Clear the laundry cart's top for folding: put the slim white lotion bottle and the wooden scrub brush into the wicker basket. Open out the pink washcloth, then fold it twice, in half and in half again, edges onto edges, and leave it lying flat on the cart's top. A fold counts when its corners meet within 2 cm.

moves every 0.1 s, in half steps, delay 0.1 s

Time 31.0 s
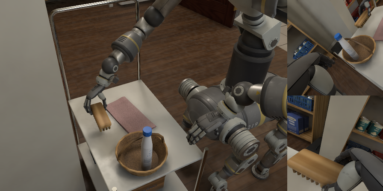C540 R454706470517592466410500457050t514506605i518569605m503569605r489570602l477569592e516631548 L553673406500600500598500521081t513510603i518411604m503410605r489410602l476412586e627592362

R572452448533504518500
R579454441539506521500e544536454
R582454438540506523500e537530439
R583456437540504523500t498532493m501492498e533528426
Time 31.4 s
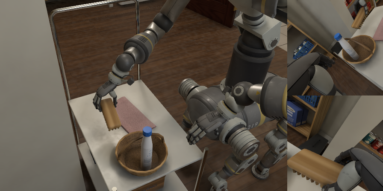C540 R468692460503599489408498460050t514506605i518569605m503569605r489569602l477569592e526638544 L553673406500600500598500521081t513510603i518411604m503410605r489410602l476412586e627592362

R583460440540504520500e529522419
R576464444537504520500e523516419
R564466452532504517500
R548474464525502512500
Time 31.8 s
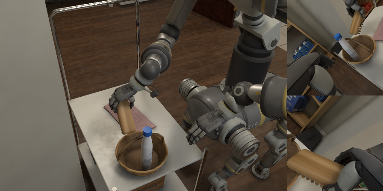C540 R484684449487598517407494463050t513506604i518569605m504569605r489570602l477569592e532643527 L553673406500600500598500521081t513510603i518411604m503410605r489410602l476412586e627592362

R532484476515502508500
R516492488508500503500
hold
hold
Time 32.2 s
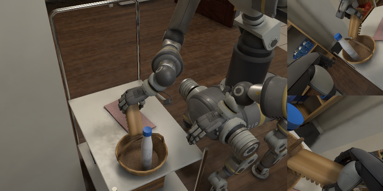C540 R492679444481593530407493463050t513506604i518569605m504569605r489570602l477569592e535644518 L553673406500600500598500521081t513510603i518411604m503410605r489410602l476412586e627592362

hold
hold
R501516499r501496500l499497500
R502532496
R505548493
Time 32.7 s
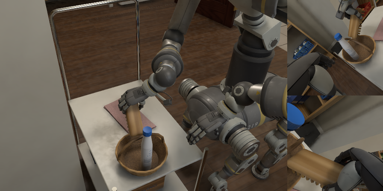C540 R492680444481593530407493463050t513506604i518569605m504569605r489570602l477569592e535644518 L553673406500600500598500521081t513510603i518411604m503410605r489410602l476412586e627592362

R503556492497500500500
R505560490l500496501
R505556490e502498485
R505546490
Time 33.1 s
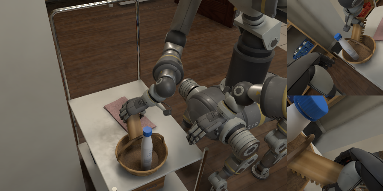C540 R492692442481594530407493463050t513506604i518569605m504569605r490570602l476569591e538644516 L553673406500600500598500521081t513510603i518411604m503410605r489410602l476412586e627592362

R503538489
R505536487l500498500
R505534487
R506530489
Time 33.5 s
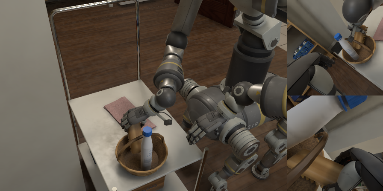C540 R493701440481594530407493463050t513506604i518569605m504569605r490570602l476569592e538644512 L553673406500600500598500521081t513510603i518411604m503410605r489410602l476412586e627592362

R505528490t499525496i500488498m500494499r500497500
R505518493t500509500i500496500m500498500r500499500l500499500
Rt500499500i500501500m500501500r500501500l500501500
R501502501
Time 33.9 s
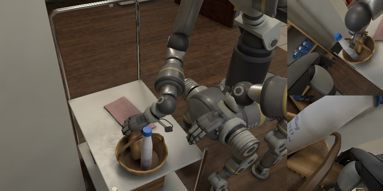C540 R494707437481594529407492463051t512506604i518569605m504570605r490570602l476570591e539643508 L553673406500600500598500521081t513510603i518411604m503410605r489410602l476412586e627592362

Ri500501500m500501500r500501500
R500500500500502500500t501500500i500501500m500501500r500501500l500501500
Rt501498500i500503500m500503500r500503500l500502500
Rt500494500i500507500m500506500r500506500l500507499
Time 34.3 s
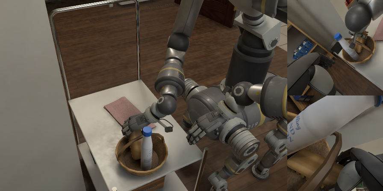C540 R495708438481594529407493464055t513504604i518571605m504571605r490571602l477571591e539643508 L553673406500600500598500521081t513510603i518411604m503410605r489410602l476412586e627592362

Rt500493500i500510500m500509500r500509500l500509498
Rt500493500i500510500m500510500r500510500l500509497
Rt500496500i500506500m500506500l500506498
Ri500502500r500503500
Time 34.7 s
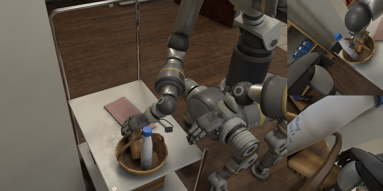C540 R495707437481594529407493464072t513497604i518581606m504580605r490580602l477580590e539643508 L553673406500600500598500521081t513510603i518411604m503410605r489410602l476412586e627592362

hold
Rt500501500
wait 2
R497484506
R494468511
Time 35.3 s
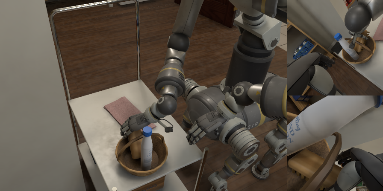C540 R495707437481594529407493464075t513496604i518583606m503583605r490583602l477582589e539643508 L553673406500600500598500521081t513510603i518411604m503410605r489410602l476412586e627592362

R491452519
R486440529e484504545
R477438549e478502561
R470448565499498499500
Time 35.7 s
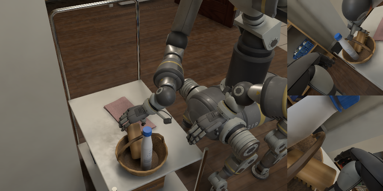C540 R493698442481594529407492464075t513496604i518583606m503583605r490583602l477582589e538644515 L553673406500600500598500521081t513510603i518411604m503410605r489410602l476412586e627592362

R475476582493492493500
R483506591486484488500
R489528597482480484500e489476627
R492538594479478484500e488464625
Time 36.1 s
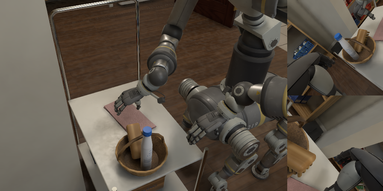C540 R488692458484596523409495459075t513496604i518583606m503583605r490583602l477582589e535643535 L553673406500600500598500521081t513510603i518411604m503410605r489410602l476412586e627592362

R495542595478478482500e487456618
R496546590480480481500e487450604
R495550575484482485500e490458575
R496554558488486490500e494472544
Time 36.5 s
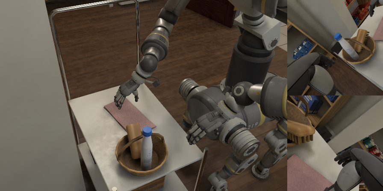C540 R487701478495600507417499445075t513496604i518583606m504583605r490583602l477582589e532634560 L553673406500600500598500521081t513510603i518411604m503410605r489410602l476412586e627592362

R500562533492492494500e501496510
R498564513
R501556501499500499500
R500540500
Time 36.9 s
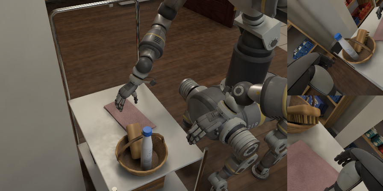C540 R486714486500600500420500439075t513496604i518583606m504583605r490583602l477582589e532632564 L553673406500600500598500521081t513510603i518411604m503410605r489410602l476412586e627592362

R500522500
hold
hold
hold
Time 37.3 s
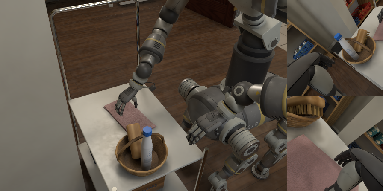C540 R486720486500600500420500440075t513496604i518583606m504583605r490583602l477582589e533634561 L553673406500600500598500521081t513510603i518411604m503410605r489410602l476412586e627592362

Lm500501500
Li498500500m500513500r500507501l500501501
Li497500500m500540488r500532497l501517506
Li496500500m501547471r501553476l505544499
Li497500500m502536460r502547460l506553476
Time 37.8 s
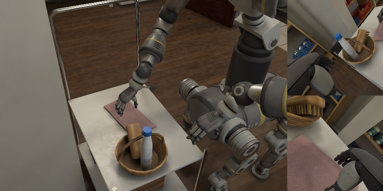C540 R486719486500600500420500440075t513496604i518583606m504583605r490583602l477582589e533634561 L553673406500600500598500521074t513510603i516411604m503438601r489430602l477422590e627592362

Lm502516468r501524458l504536460
Li499500500
Ll500499485
Ll500500496
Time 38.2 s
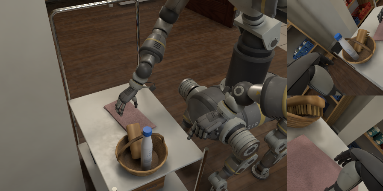C540 R486719486500600500420500440075t513496604i518583606m504583605r490583602l477582589e533634561 L553673406500600500598500521061t513511603i513411604m505463563r491466557l482467553e627592362

Lr501500499l501500498
Rt500498500i499502500m500490500r500494500l500499500
Rt500496500i497504499m500467487r500470494l502484504 Lr500500499
Rt500495499i496505498m501456467r501454475l505460495 Ll500500499
Rt500496499i496503499m502467461r502459460l505453472
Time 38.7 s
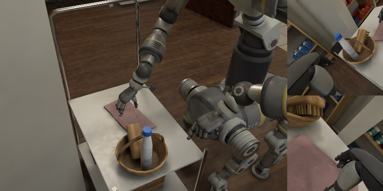C540 R486719486500600500420500440068t513493604i516587605m503560599r490565600l478572592e533634561 L553673406500600500598500521061t513511603i513411604m505463562r492466556l482467551e627592362

Rm501486471r501479461l503469457
Rm501497487r501495477l500490467
Rm500499495l500501487
Rr500501497
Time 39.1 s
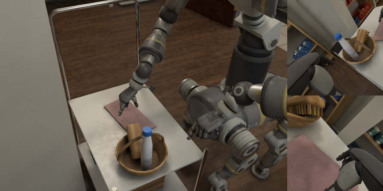C540 R486719486500600500420500440060t513490603i513588604m505537564r491533558l482532553e533634561 L553673406500600500598500521061t513511603i513411604m505463562r491466555l482467550e627592362

R499500499r500500498l501500498
hold
Rr500500499
hold
Rl500501499
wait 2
Re510504499
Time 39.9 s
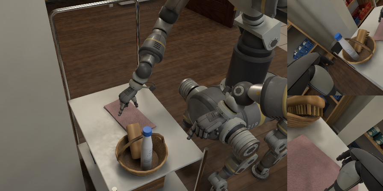C540 R486719486500600500420500440060t513490603i513589604m505536562r491534555l482533550e533634561 L553673406500600500598500521061t513511603i513411604m505463562r491466555l482467550e627592362

Re531514493
Re550522487
Re557524480
Re559524476
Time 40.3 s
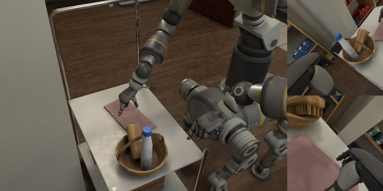C540 R486719485500600500420500440060t513490603i513589604m505536562r491534555l482533550e538637559 L553673406500600500598500521061t513511603i513411604m505463562r491466555l482467550e627592362

Re558524471
Re557522467
Re554520461
Re554518456
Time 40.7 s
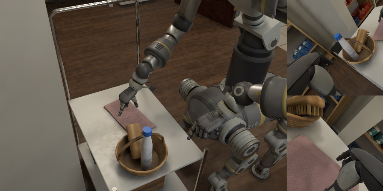C540 R486719485500600500420500440060t513490603i513589604m505536562r491534555l482533550e551642554 L553673406500600500598500521061t513511603i513411604m505463562r491466555l482467550e627592362

Re552516450
Re546512450
hold
hold
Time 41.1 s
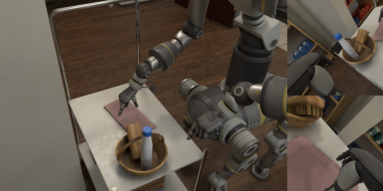C540 R486719485500600500420500440060t513490603i513589604m505536562r491534555l482533550e561645544 L553673406500600500598500521061t513511603i513411604m505463562r491466555l482467550e627592362

hold
R500500500
hold
R500502500t500502501i500493502
R500506500t500506501i500491501
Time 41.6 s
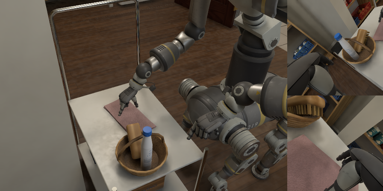C540 R486720486500600500420500440060t513490603i513589604m505536562r491534555l482533550e562645543 L553673406500600500598500521061t513511603i513411604m505463562r491466555l482467550e627592362

R500510500t500509501
R500512500t500505501i500496500e490500507
R500512500e487498509
R500510500e490500504
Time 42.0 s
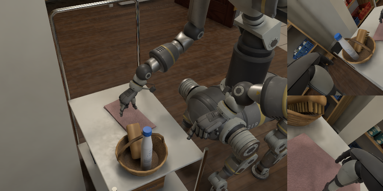C540 R486722486500600500420500440049t513497605i513579605m505536562r491534555l482533550e561645543 L553673406500600500598500521061t513511603i513411604m505463562r491466555l482467550e627592362

R500510500
R500512500t500501499
R499512499t500503499
R501512499t500501500i500497500
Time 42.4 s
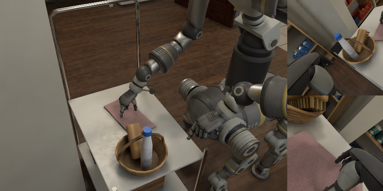C540 R486724486500600500420500440048t513498605i513579605m505536562r491534555l482533550e560645543 L553673406500600500598500521061t513511603i513411604m505463562r491466555l482467550e627592362

R501512499t500507501i500491501m500500499r500500499l500500499
R500510500t500501500i499500500m501500500r500500501l500500499
R500512500i500503500l501500500
R501512501i500505499m500500501r500500501l500500501
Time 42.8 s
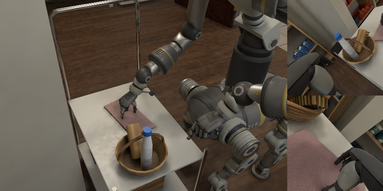C540 R486726486500600500420500440042t513502605i513575606m505536562r491534555l482533550e559646542 L553673406500600500598500521061t513511603i513411604m505463562r491466555l482467550e627592362

R500514500i500503499
R500500500i500503499
Rt499499500
Rt500499500i501504500
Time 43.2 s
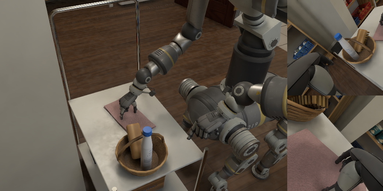C540 R486727485500600500420500440044t513501604i512578605m505536563r491534556l482533551e558646542 L553673406500600500598500521061t513511603i513411604m505463562r491466555l482467550e627592362

hold
Ri500503500
Rt500498500
R500502503500502500500 L497502506t500497501i500503501
R497502508500506500500 L489504518t500494501i500506501
R492502515500512500500e501500501 L480510537t500491501i500509501
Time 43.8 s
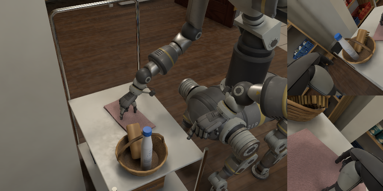C540 R486727486500600500420500440045t513500605i513579605m505536563r491534556l482533551e559646542 L553673406500600500598500521060t513510603i513412604m505463562r491466555l482467550e627592362

R489502521501516499500e498498507 L469516558t500490500i500510500
R486502523501516499500i500501500e497498506 L462520573t500489500i500510500
R488502519500514500500t500504500i500495500m500500499r500500499l501500499e500500503 L454524583t500489500i500506500
R491496514500512500500t500512501i500487501m500500498r500500498l501500498e503500503 L451526589t500494500i500506500
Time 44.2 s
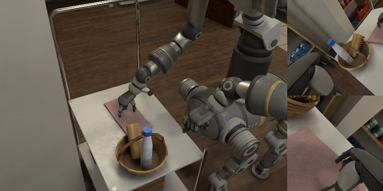C540 R484727488500600500415500447046t513500605i513580605m505536563r491534556l482533551e559646542 L548676415500600500598500521045t513500604i513422605m505463562r491466555l482467550e619604366

R497480508t501523499i501477499m500500497r500500497 L451526591
R495464507t501531496i502469496m500500497l501500498 L451524591t500490500i500512500m500500499r500500499l500500499
R487456509503500500500t502528493i503472493m500500497r500500498l501500498 L451524591t500499500i500501500m499500500r501500500l501500500e432568568
R471462519t499489500i499512501m500500502r500500502l500500501 L450526590500498500500m499500500r500500501e432558571
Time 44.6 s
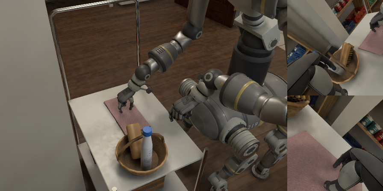C540 R483724491500600500412500453022t513515605i513563606m505536560r492534554l482533549e560645544 L538681434500600500598500521033t513492604i513430605m505463562r491466555l482467550e605623378

R458482528504500499500i498522503m500500502r500500502 L453526576503496500500r500500501e446546566
R469496520 L474516543503498500500
Rm500500502r500500501l500500501 Lm501500500
hold
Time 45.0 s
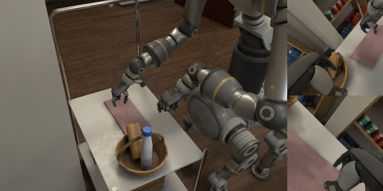C540 R476718495501600502412502453027t513512604i513568606m505536561r492534555l482533549e555644548 L527687452500600501597500523032t513491604i513430605m504463562r492466556l483467550e594633391

hold
R494502503t500499500 L488508511503496500500
R490502504 L475518523506492500500
R486502508501500499500 L459530538508488500500
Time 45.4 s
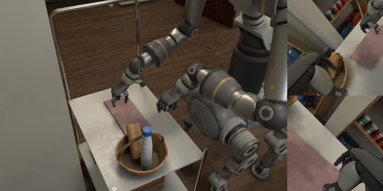C540 R476718495501600502412502453031t512509604i513570605m505536563r492533555l482533550e555644548 L527687452500600501597500523032t513491604i513430605m505463562r492466556l483467550e594633392

R483500508 L447540546510484502500
R480502510503500500500 L438546557511480500500e456528573
R478504512 L432550559513478502500e451524580
R474504513503500500500 L426552552513480502500e451516580
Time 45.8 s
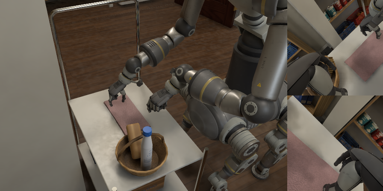C540 R472718497501600503412503453032t512509604i513570605m505536563r492533555l482533550e551644548 L517694461499600508594498533032t513491604i513430605m505463562r492466556l483467550e587639404

R471502513 L425556539511482500500e451508577
R473504514501498499500 L419558515508488500500e446498563
R474504513501498499500 L418562491504492502500e444490549
R480502510503500500500 L425558474
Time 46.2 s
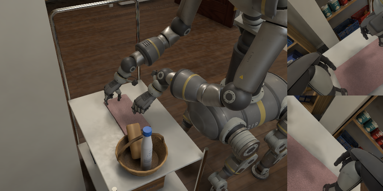C540 R467719500501600505412503453032t512509604i513570605m505536563r492533555l482533550e546643549 L501706471497599516589495546032t513491604i513430605m505463562r492466556l483467550e575641420

R483502508503500500500 L436548469
R487502507 L452538474500500500500e454480524
R488502505 L465526480e458478514
L481512488e476486506
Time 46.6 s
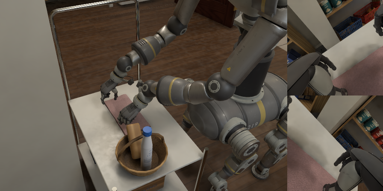C540 R462720502502600507412505452032t512509604i513570605m505536563r492533555l482533550e542642549 L485718466496598518588495548032t513491604i513430605m505463562r492466556l483467550e564637428

hold
L501502499
hold
R500502500 L500504500
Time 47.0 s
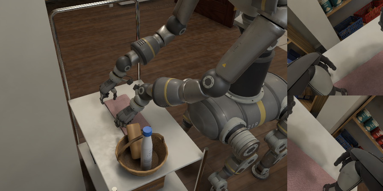C540 R461720503502600507412505452032t512509604i513570605m505536563r492533555l482533550e541642549 L482720464496598518588495548032t513491604i513430605m505463562r492466556l483467550e561635429

R504516499 L501516504
R506530497 L503528506
R506534497 L503534506
R501530499t500502500i500498500 L501532501t500498500i500502500
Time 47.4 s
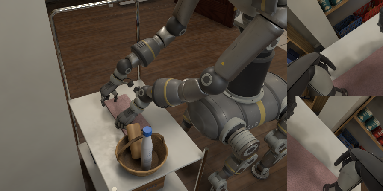C540 R462723502502600507412505452032t512509604i513570605m505536563r492533555l482533550e541642547 L483723465496598518588495548032t513491604i513430605m505463562r492466556l483467550e561635432

R501518501501500499500t500504500i500497500 L503520503t500496500i500504500
R504506502500500500500t501509500i501492500m500500498r500501498l500500499 L504506502t500492500i500508500m500500498r500500498l500500498
R506500503497500506500t500503500i500498500m500501500r500501500l500500501 L506500503497500506500t500497500i500502500m499500500r500499500l499500500
R507498505492500512500t500502500i500497500l500500501 L507498502492500512500t500498500i500502500r500499500
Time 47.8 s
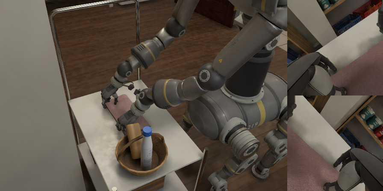C540 R463727502502600507412505452027t512512604i513566605m505536562r492534555l482533550e540643545 L483727466496598518588495548028t513489604i513434605m505463562r492466555l483467550e560635437

R507498505491500517500t500507499i500493499m500500499r500500499l500500499 L508498503491500517500t500494499i500506499m499500500r500500499l500499500
R510498505491500519500t501512498i501488498m500500497r500500498l501500498 L508498503489500518500t501489499i501511499m501500497r500500497l501500498
R508496503489500521500t501512498i501488498 L507498505488500522500t500488498i501512498
R508498506488500522500t501510498i501491498m500500497r500500498l501501498 L507496505488500522500t500489498i501510498m501500497r500500498l501500498
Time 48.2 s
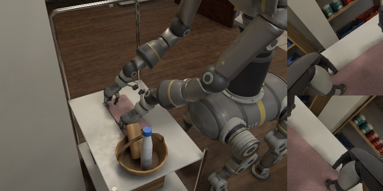C540 R464726503491600501413492452017t513519604i513559605m505537561r492534554l482533549e546643547 L484727466486598512588507548018t513482604i513440605m505464561r492466554l482467549e563637437

R507498505489500521500t500508499i500492499m500500497r500500498l501500498 L510498505489500521500t500491498i501509498m500500497r500500498l501500498
R507500505492500515500t500506499i500493499r500500498 L507498502491500517500r500500498
R506500503494500511500t500505499i500495499m500500497r500500498l500500498 L507500505494500511500t500495499i500505499m500500497r500500498l500500498
R506500503494500508500t500505499i500495499r500500498l500500498 L505500506497500508500t500496500i500504500r500500498l500500498
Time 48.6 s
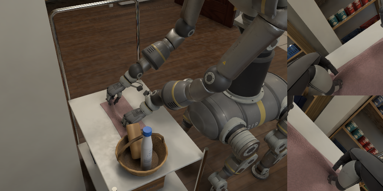C540 R465726504476597493415476453001t513530602i514548603m505537557r492534551l483533547e551644548 L486726467470595503585525546001t514471602i514451603m505463557r492466551l483467546e566638439

R506500503495500507500m500500498r500500498 L506502503497500508500m500500498r500500498
R507502505497500508500t500505500i501495499m500500498r500500498l500500498 L506502503494500508500t500496500i500505499m500499498r500500498l500500498
R507502505495500510500t500505499i501494498r500501498 L507500505494500508500t500495499i500506498r500499498
R507502505494500511500t500506499m500501498l500501499 L506500503495500510500t501494499i501507498l500499499
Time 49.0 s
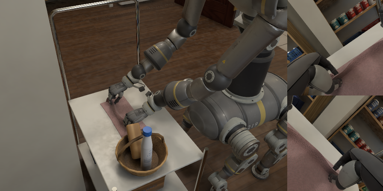C540 R467726505470595490417469454000t513532602i514548604m505537554r492534549l482533544e553644548 L487726468465594500583531545000t513469602i514452604m506463554r492466549l482467544e567639442

R504500502i501493498l500501499 L504502502497500508500m500499499
Rr499501499 Lr499499499
Ri501492497l500501499 Lt501494498i501508497l500499499
Rt500506498
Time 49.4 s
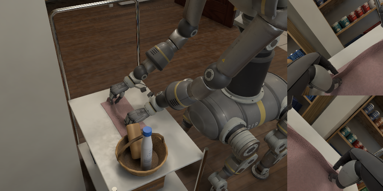C540 R467726505466593488418464455000t513532603i514548604m505538552r491536547l482534543e555644548 L487726468460592498582536545000t513468603i514452604m506462553r491465547l482465543e567639444

Rt501507498i502491497r500501499 L500500500i501509497r500499499
hold
Lr500499500
Ri501491497
Lt501493498
hold
R500498500 L500498500
R504488502i501491497 L504486502
R507474505 L508474503
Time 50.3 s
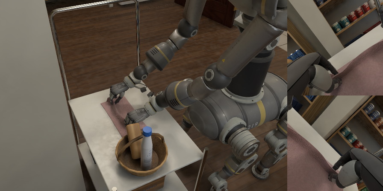C540 R467726505466593488418465455000t513532603i514548605m505538552r491536547l482535543e555644548 L487726468461592498582536545000t513468603i514452604m506462553r491464547l482465543e567639443

R515462508501500499500 L515464508502500496500e518510448
R522458512503500494500t501508498i502490497 L523460514505500493500e521508446
R533460518508500488500 L533458518508500488500
R540460523509500483500 L542460522509500483500
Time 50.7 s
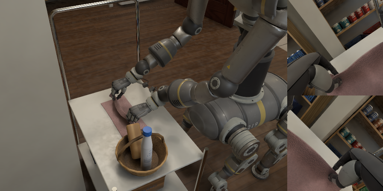C540 R470719506468594489417467455000t513532603i514547605m505538552r491536547l482535543e561643552 L490719470463593500583533545000t513468603i514452604m506462553r491464547l482465543e571641433

R544462525508500482500t500510497i501490496 L543460523508500482500
R542466522508500482500i501489496 L542464522509500483500
R533472518509500486500 L535470520509500486500
R523478514506500492500 L523478514506500489500
